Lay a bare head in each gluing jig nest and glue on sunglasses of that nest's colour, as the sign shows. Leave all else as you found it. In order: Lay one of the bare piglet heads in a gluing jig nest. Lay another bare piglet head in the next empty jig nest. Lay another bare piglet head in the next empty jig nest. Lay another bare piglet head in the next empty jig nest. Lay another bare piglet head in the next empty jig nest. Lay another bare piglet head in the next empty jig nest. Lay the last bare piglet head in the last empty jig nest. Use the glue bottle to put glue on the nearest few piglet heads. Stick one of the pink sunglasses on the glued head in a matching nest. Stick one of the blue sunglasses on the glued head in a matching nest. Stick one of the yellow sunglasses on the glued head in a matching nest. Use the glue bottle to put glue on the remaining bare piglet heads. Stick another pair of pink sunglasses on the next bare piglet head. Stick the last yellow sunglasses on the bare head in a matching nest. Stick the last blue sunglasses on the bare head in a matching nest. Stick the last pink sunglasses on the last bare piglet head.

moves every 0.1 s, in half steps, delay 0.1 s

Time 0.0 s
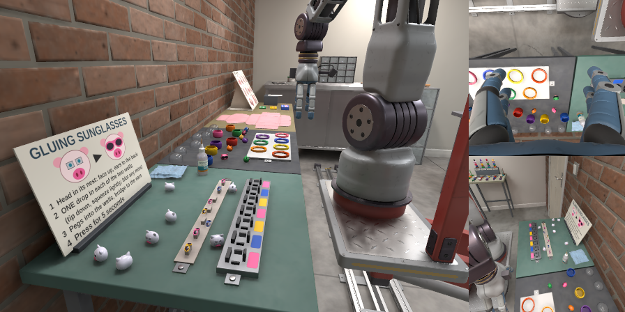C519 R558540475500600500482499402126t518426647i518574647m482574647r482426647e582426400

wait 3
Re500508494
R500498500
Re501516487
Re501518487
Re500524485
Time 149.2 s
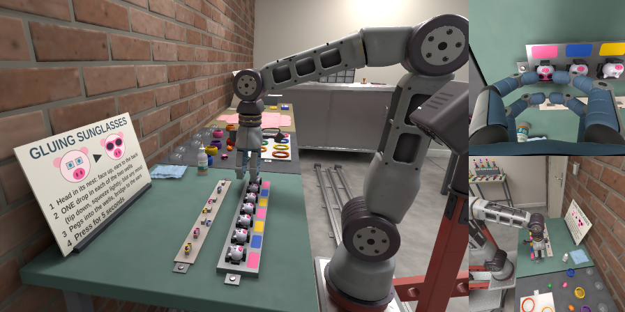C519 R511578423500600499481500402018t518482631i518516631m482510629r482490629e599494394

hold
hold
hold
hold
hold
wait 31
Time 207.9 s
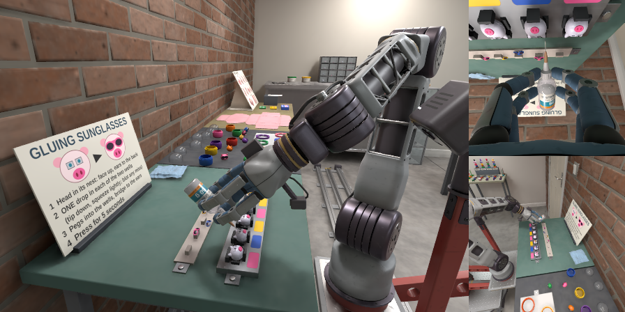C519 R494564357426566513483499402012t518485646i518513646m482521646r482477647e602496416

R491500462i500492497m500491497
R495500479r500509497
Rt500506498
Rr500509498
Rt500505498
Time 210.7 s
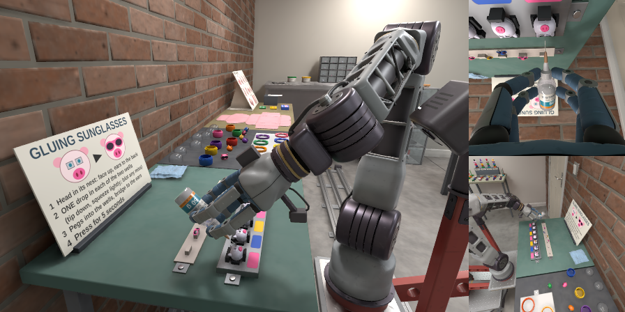C519 R492564348426566514482500402012t518485646i518513646m482521646r482478647e595494410

R500500500i500492497r500509498
Rt500506498m500491497
hold
Rt500508497i500488496m500487496r500513496
Rt500509496i500487495m500486495r500514495
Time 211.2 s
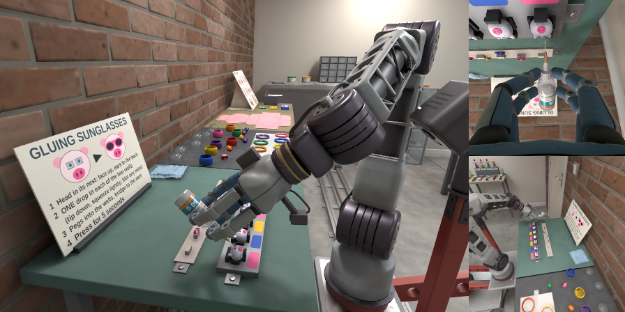C519 R492564347426566514482500402013t518485646i518514646m482521646r482477647e595494409

hold
hold
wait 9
R500496500t500508497i500489495m500487496r500512496
R499490504503498499500t500507498i500490496m500489497r500511497
R493476519520492499500t500506498r500510497
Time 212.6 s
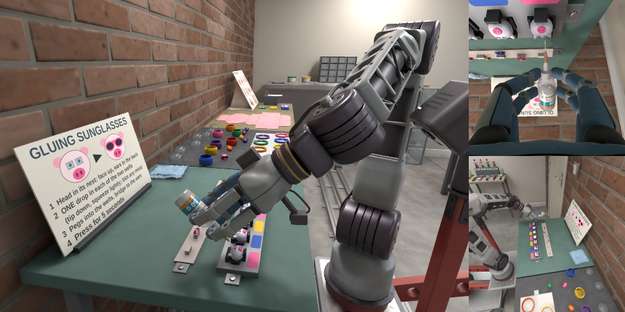C519 R492564347426566514482500402012t518486646i518513646m482521646r482478647e595494409

R485464539539484500500i500491497m500490497
R476464560564476495500r500509498
R472472577582474487500t500506498i500492497m500491497
R467486584592476478500
R465498587593478472500t500505498
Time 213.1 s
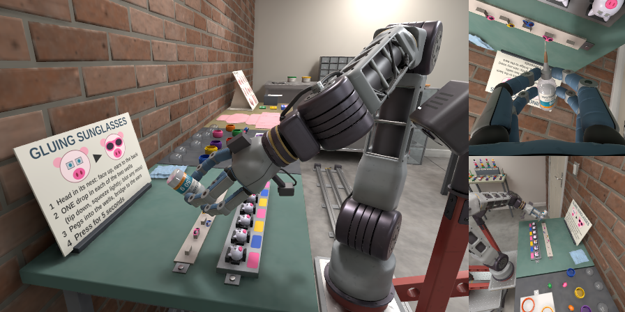C519 R487556359425560528498539408013t518485646i518514646m482522647r482477647e596494409

R467508590591482465500
R469516595587488459500
R471522600583494453500r500509497
R473526607581498448500
R477526613577502442500
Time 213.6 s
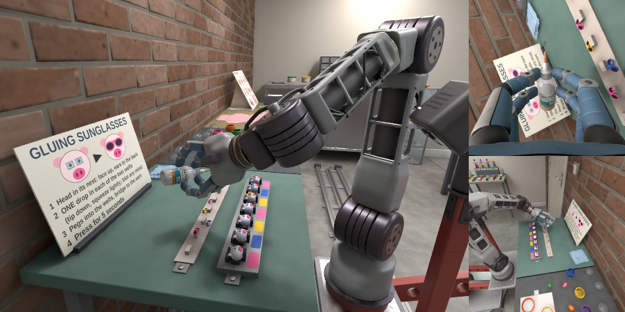C519 R479558383435548559530587462013t518485646i518514646m482522646r482477647e589494401

R482526617573506436500
R488524622566510431500
R493520626560512429500
R500514631555514427500
R504510633550518423500
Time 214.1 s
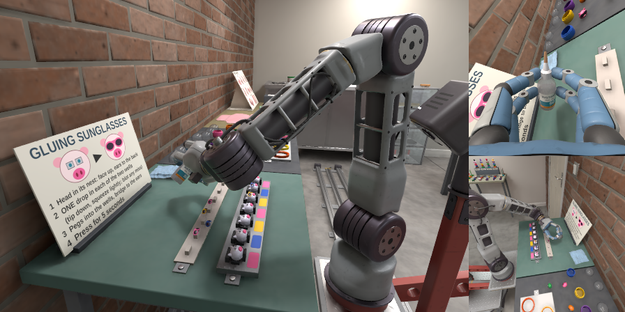C519 R475563411458534584571570507013t518485646i518514646m482522646r482478647e573494393

R508504632544520421500
R510502622538520425500
R509510585526516446500
R506520545514510471500
R502518516506504490500
